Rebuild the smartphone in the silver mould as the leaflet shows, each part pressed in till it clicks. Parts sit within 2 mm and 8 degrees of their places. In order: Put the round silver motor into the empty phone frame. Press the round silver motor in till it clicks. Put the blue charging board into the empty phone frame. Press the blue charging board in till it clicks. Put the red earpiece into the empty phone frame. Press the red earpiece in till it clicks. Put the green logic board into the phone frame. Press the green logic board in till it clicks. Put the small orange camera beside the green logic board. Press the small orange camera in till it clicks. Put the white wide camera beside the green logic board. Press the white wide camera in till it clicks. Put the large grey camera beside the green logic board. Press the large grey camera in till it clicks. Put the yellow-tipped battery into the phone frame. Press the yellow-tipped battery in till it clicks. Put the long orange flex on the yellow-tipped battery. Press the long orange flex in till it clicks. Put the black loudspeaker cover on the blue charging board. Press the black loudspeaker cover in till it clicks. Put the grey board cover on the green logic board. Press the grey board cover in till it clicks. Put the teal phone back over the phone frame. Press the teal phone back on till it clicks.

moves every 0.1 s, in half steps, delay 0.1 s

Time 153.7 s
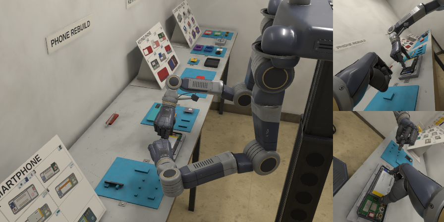C530 R508708544500600499472499404058t515497625i516595627m506545562r490543556l478542551e587669573 L502696505485569571514573433000t521455580i517452625m506456574r490460566l477461560e582671470

R502500501498500499500
R502502501495498497500
R502504501496498495500
R500506500496500495500
R500504500495500497500
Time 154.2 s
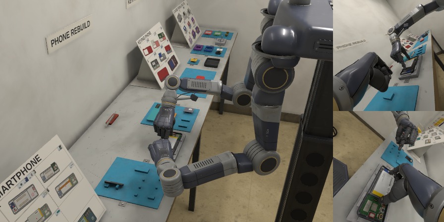C530 R508709544502600496473497404058t515497625i516595627m506545562r490543556l478542551e586668574 L502696505485569571514573433000t521455580i517452625m506456574r490460566l477461560e582671470

R502502501
R502502501500500500500
hold
hold
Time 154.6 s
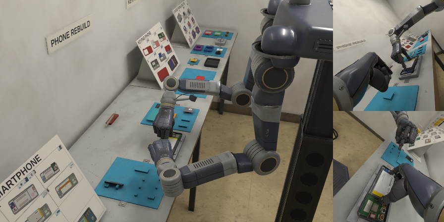C530 R508710544503600495473496404057t515498625i516595627m506545562r490543556l478542551e585668574 L502696505485569571514573433000t521455580i517452625m506456574r490460566l477461560e582671470

Rt500505501i499498500
Rt500502500i500499500
R503498502t500501500i501500500
Rt500501500i500501500
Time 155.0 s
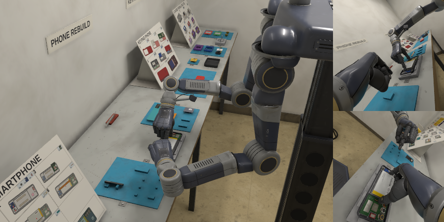C530 R508710544503600495473496404059t515496625i515594627m506545562r490543556l478542551e586668574 L502696505485569571514573433000t521455580i517452625m506456574r490460566l477461560e582671470

Ri500501500
hold
hold
Rt500498500i500501500m500499504r500499502l501499502
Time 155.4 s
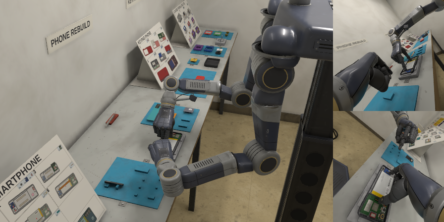C530 R508710544503600495473496404058t515497625i516595627m506545562r490543556l478542551e586668574 L502696505485569571514573433000t521455580i517452625m506456574r490460566l477461560e582671470

hold
R502494501t500498500m500499505r500500503l500499503
R502488501t500499500i500503499m500500505r500500504l500499504
R503478499t500499500i499504499m500500506r500499504
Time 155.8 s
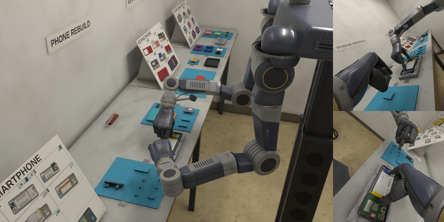C530 R508708544503600495473496404060t515494625i516596627m506544569r490542560l478540555e586668574 L502696505485569571514573433000t521455580i517452625m506456574r490460566l477461560e582671470

R503474499m500500505r500500503l500500503
R502476501i500504499r500500502
R502484501r500500502l500500502
Rm500500501
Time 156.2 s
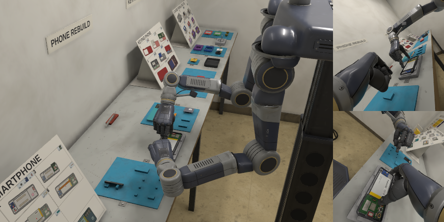C530 R508704544503600495473496404063t515494625i515600626m506543573r490541563l478540558e585668574 L502696505485569571514573433000t521455580i517452625m506456574r490460566l477461560e582671470

Rr500500502
Rl501500501
Rr500499501
Rr500499501l501499501
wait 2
R503500511500510500500t500508500i500494500
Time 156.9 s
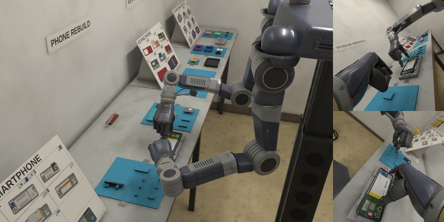C530 R508704544503600495473496404063t515494625i515600626m506543574r490540566l479539560e585668574 L502696505485569571514573433000t521455580i517452625m506456574r490460566l477461560e582671470

R506500526500522500500t500511499i500490500
R508498546502536501500t500510496i500490496 L502498501
R510498563502548501500t500509491i500491490 L502498504
R511500573501556503500t501511484i501489483 L504502516497500501500
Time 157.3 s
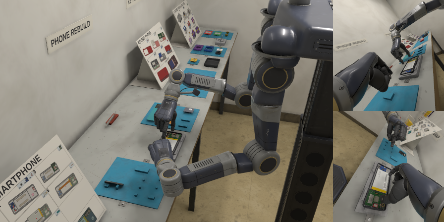C530 R509704556501600495444496418039t515509618i516584619m506543574r490540566l479539560e593670573 L502696506485569571514573433000t521455580i517452625m506456574r490460566l477461560e582671470

R512500576501560503500t501509486i501490486 L509504537496500500500
R511500578502562501500t501511491i501490492 L512508564494500499500
R511500578502562501500t501510497i501490498 L516510585492500498500
R511500578503562502500t501511499i501489500 L519512599491500499500
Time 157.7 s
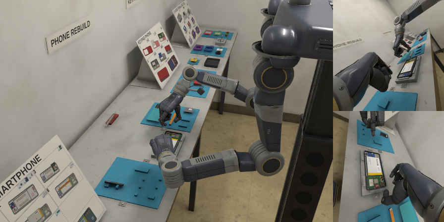C530 R511704571498600495415496448021t517521607i517571607m506543574r490540566l479539560e605672570 L505698519486572568515569429000t521455580i517452625m506456574r490460566l477461560e587671468

R512500576504562500500t501508499i501495500 L520516602491500499500
R510502575503562499500t500505500i500496500 L519520592491500499500
R508504574502560501500t499497500 L516522576494498499500
R509508572503558499500i500495499m500500498r500500498l500500498 L511526550
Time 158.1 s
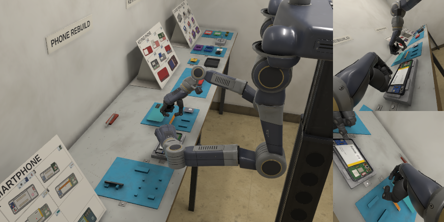C530 R514705591496600498400496499012t517527607i518564608m506543574r490540566l479539560e611671568 L509703541488577563516564425000t521455580i517452625m506456574r490460566l477461560e588671465

R509510565503552499500t500501500i500499500m500500501r499500500l500501500 L507528527
R507514548503540499500m500500501l500500501 L505526512
R506518529502526501500t501504500r500500501l500500501 L501520503
R504516514502512501500t500501499i500498499m500500499 L501516498
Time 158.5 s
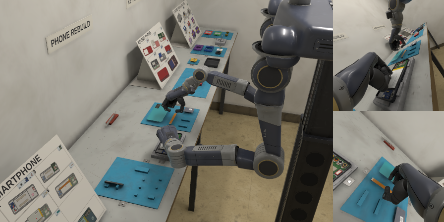C530 R515708600496600500403496526009t517529607i518564608m506543574r490540566l479539560e613671567 L509709543487576563516564425000t521455580i517452625m506456574r490460566l477461560e587671465

R502510504t500501500i500499500m500501500 L501512498
R501504498t500501499i500498499l500500499 L503512499
Rt501501500i500501500m500500501 L503510499
L503510499i500501500
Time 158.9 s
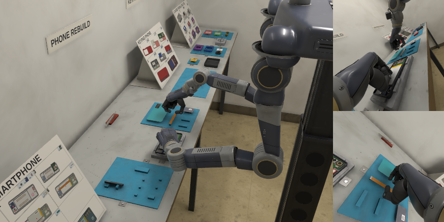C530 R515709601496600501403496526008t517531606i518563607m506544574r490540566l478539559e613671567 L509711543487576563516565425000t521455580i517451625m506456574r490460566l477461560e586671465

L503514499
Rl500500501 L502518501
L502520501
L502524501
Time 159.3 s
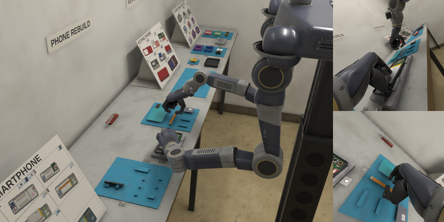C530 R515709600496600501403496526008t518531606i518564607m506543575r490540566l478539560e613671567 L509712543486576564516566426000t521455580i517449625m506456574r490460566l477461560e586671466

L502524501
L502524501
hold
L501518503
L501512505
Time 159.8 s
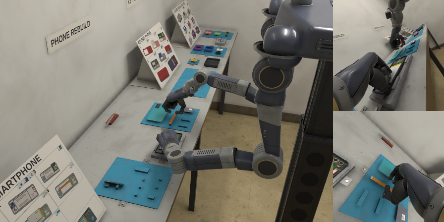C530 R515709600496600501403496526008t518531606i518564607m506543575r490540566l478539560e613671567 L509712542486575564515566426000t521455580i516448626m506456574r490460566l477461560e586671466

L501506505i501506498
L501498503i501506498
L502488501i501506498
L503478499
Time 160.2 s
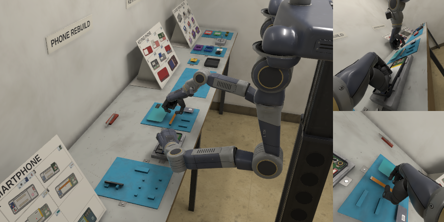C530 R515710601497600501403496526008t518531606i518564607m506543575r490540566l478539560e613671567 L509711543487576563516565425000t521455580i517451625m506456574r490460566l477461560e586671465

L503470499
L503466499i500499500
L503470499i500498501
L503480499i499497501
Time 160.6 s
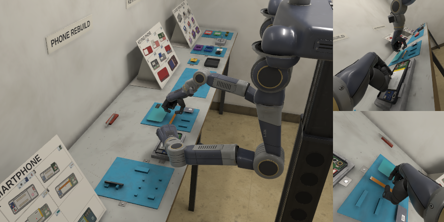C530 R515709601496600501403496526008t518531606i518564607m506543575r490540566l478539560e613671567 L509704543487577563516564425000t521455580i518454624m506456574r490460566l477461560e588671465

hold
hold
hold
R503504499
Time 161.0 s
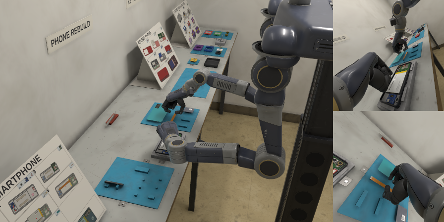C530 R515709601497600501403496526008t518531606i518564607m506543575r490540566l478539560e613671567 L509703543487577563516564425000t521456580i517454624m506456574r490460566l477461560e588671465

R503512499500502500500
R503520499500504500500
R503524499500504500500
R503524499
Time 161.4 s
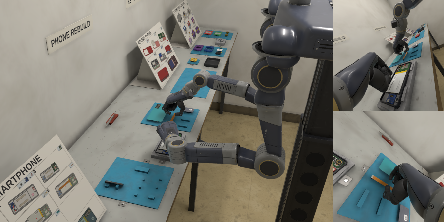C530 R515714601497600501404497528008t518531606i518564607m506543575r490540566l478539560e614671567 L509703543487577563516564425000t521456580i517454624m506456574r490460566l477461560e588671465

R503520499
R503512499
R502506501
hold
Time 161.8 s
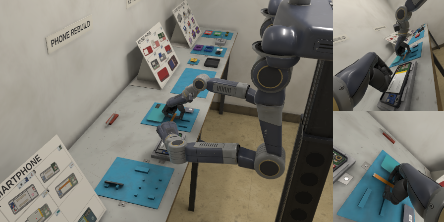C530 R515717601497600501404497528008t518531606i518564607m506543575r490540566l478539560e614671566 L509703543487577563516564425000t521456580i517454624m506456574r490460566l477461560e588671465

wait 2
Rt499505500i500496500
hold
Rt500504500i501496500
Ri500495500
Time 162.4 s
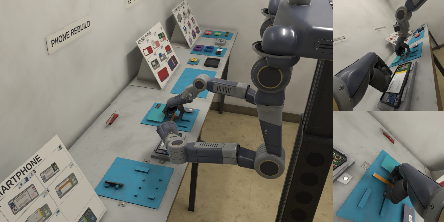C530 R515717601497600501404497528002t517535606i518561608m506543574r490540566l478539560e614671566 L509703543487577563516564425000t521456580i517454624m506456574r490460566l477461560e588671465

hold
Rt500501500i500495500
Rt500498499i500499499m500500499l501500499
Rt500499499i500500499m500500498r500500499l501500498
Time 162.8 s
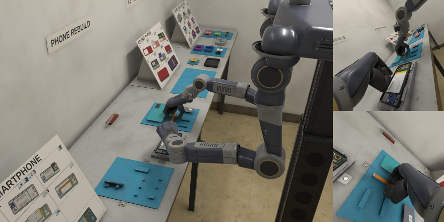C530 R515717601497600501404496528000t518535607i518557608m506543574r490540566l478539560e614671566 L509703543487577563516564425000t521456580i517454624m506456574r490460566l477461560e588671465

Rt500501499i500499499m500500498r500500498
R501500498t500501500m500500498l500500498
Rr500501498
hold
Rm500500499
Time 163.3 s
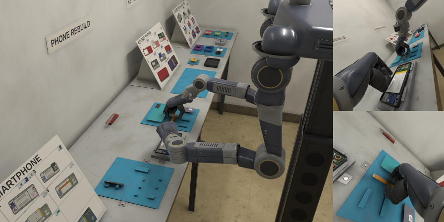C530 R515717601497600501404497528000t518535606i519556607m506543571r490541563l479539557e614671566 L509703543487577563516564425000t521456580i517454624m506456574r490460566l477461560e588671465

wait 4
R501498498 L499496486
R501492498 L497492466502500501500
R501480494 L490488441505500503500
R501468487i500499500 L488486421508500502500
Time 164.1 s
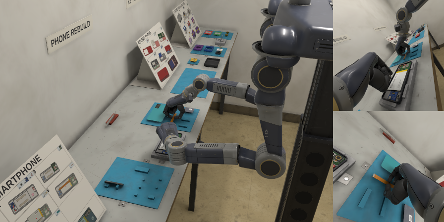C530 R515715600497600501404497528000t518535606i519556607m506543571r490541563l479539557e614671567 L508701536486575564515566426000t521456580i517454624m506456574r490460566l477461560e589671465

R499464462 L486484409509502501500
R499472453t500505501i500496501m500500504r500499503l500500503 L489486422506502501500
R500488472 L494494462
R500496496l500500502
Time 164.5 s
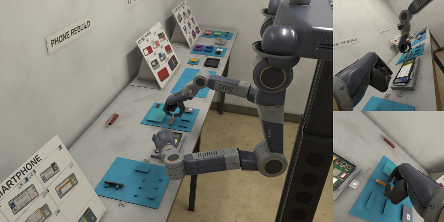C530 R514709593497600501404496528000t518538606i519554608m506543573r490540565l479539559e616671567 L505699521486572568514569429000t521456580i517454624m506456574r490460566l477461560e588671468

Rt500504500i500498500
R502500501t500500499i500498499
R503492499t500498499i500500499
R504478498t500494499i499505499
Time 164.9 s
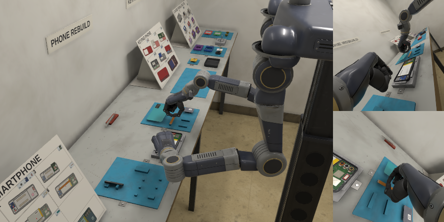C530 R514709593497600501404497528000t517540607i519552608m507543574r490540566l478539560e616671567 L505699521486572568514569429000t521456580i517454624m506456574r490460566l477461560e587671468

R501472498t500492500i499510500
R500472500t500493500i499510500
R502480501
R503492499
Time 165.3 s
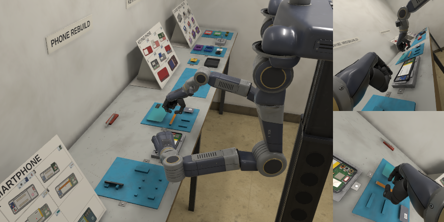C530 R514703593497600501404497528007t517531606i518563608m506543575r490540566l478539560e614671567 L505699521486572568514569429000t521456580i517454624m506456574r490460566l477461560e587671468

hold
hold
hold
R502504517500498500500 L496488470503500502500
R503512532500496500500 L493478440506500501500
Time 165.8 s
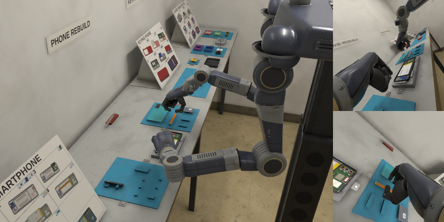C530 R515704595497600501404497527008t517531606i518564608m506543575r490540566l478539560e614671567 L505698518485571568514570430000t521456580i517454624m506456574r490460566l477461560e587671468

R504520530 L491484428506500501500
R501524522500498500500 L490494430506500501500
R502520513 L493498457504500500500
R502514504
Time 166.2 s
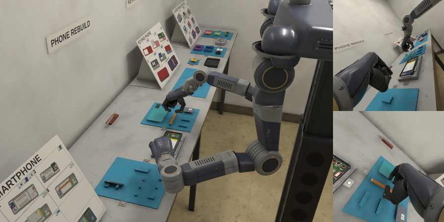C530 R515708600497600501403497526008t517531606i518564608m506543575r490540566l478539560e613671567 L502696505485568571514573433000t521456580i517454624m506456574r490460566l477461560e582671470

L503500499
hold
hold
hold
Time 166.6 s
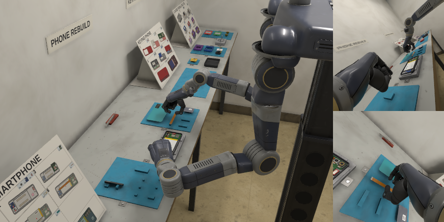C530 R515709600497600501403497526008t517531606i518564608m506543575r490540566l478539560e613671567 L502696505485568571514573433000t521456580i517454624m506456574r490460566l477461560e582671470

hold
R502506501
R503512502
R503520502
R502524504
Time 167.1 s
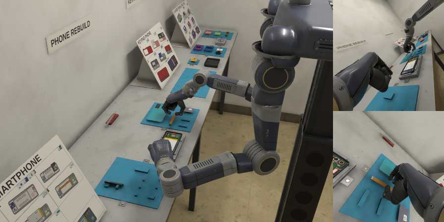C530 R515713600497600501403497526008t517531606i518564608m506543575r490540566l478539560e614671567 L502696505485568571514573433000t521456580i517454624m506456574r490460566l477461560e582671470

R502522504
R503518502
R503512499
R503508499
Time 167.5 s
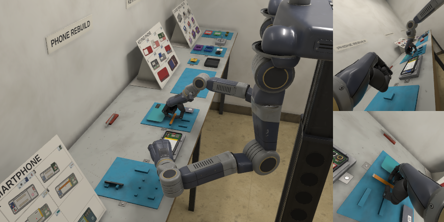C530 R515716601497600501403497526008t517531606i518564608m506543575r490540566l478539560e614671566 L502696505485568571514573433000t521456580i517454624m506456574r490460566l477461560e582671470

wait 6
R502498501
hold
hold
hold
Rt500505500i500495500
hold
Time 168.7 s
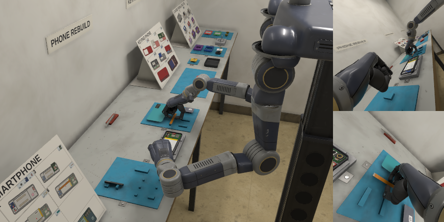C530 R515717601497600501403497526008t517531606i518563608m506543575r490540566l478539560e614671566 L502696505485568571514573433000t521456580i517454624m506456574r490460566l477461560e582671470

Ri501495500
Ri501495500
Rt500501500i501495500
Rt500497500i500499500
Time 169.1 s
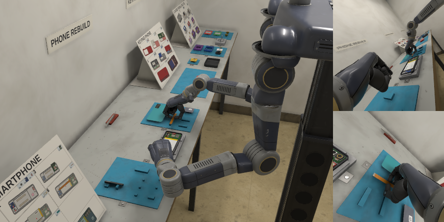C530 R515717601497600501403497526000t517536606i519557608m506543575r490540566l478539560e614671566 L502696505485568571514573433000t521456580i517454624m506456574r490460566l477461560e582671470

Rt500499499i500499499m500500498r500500499l500500499
Rt500500499i500499499r500501498l500500498
Rm500500497
Rt500501500r500500498
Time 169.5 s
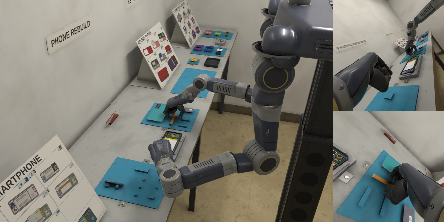C530 R515717601497600501403497526000t517534606i519555608m507543572r490541564l478539558e614671566 L502696505485568571514573433000t521456580i517454624m506456574r490460566l477461560e582671470

Rl501501499
hold
Rt500501500
R501496498
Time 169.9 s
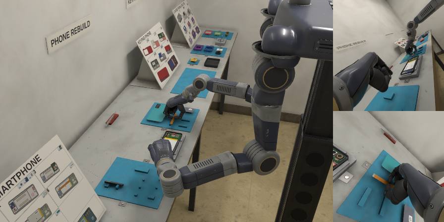C530 R515717601497600501403497526000t517535606i519555608m507543571r490540563l479540557e614671566 L502696505485568571514573433000t521456580i517454624m506456574r490460566l477461560e582671470

R501494498
R501486498
R501474494
R500466477
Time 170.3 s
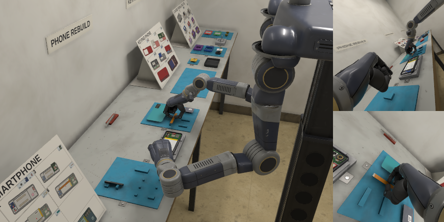C530 R515714600497600501403497526000t517535606i519555608m507543571r490540563l479540557e614671567 L502696505485568571514573433000t521456580i517454624m506456574r490460566l477461560e582671470

R498464451502500501500
R496472422
R493482397
R490490381498502499500
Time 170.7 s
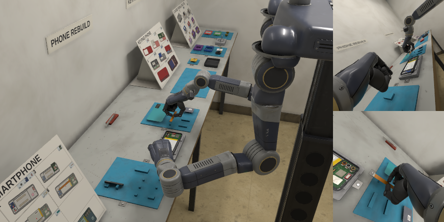C530 R514708584496600502403496526000t517535606i519555608m507543571r490540563l479540557e617671567 L502696505485568571514573433000t521456580i517454624m506456574r490460566l477461560e582671470

R491496375i500499500
R492500378
R492504382
R493508399i500498499
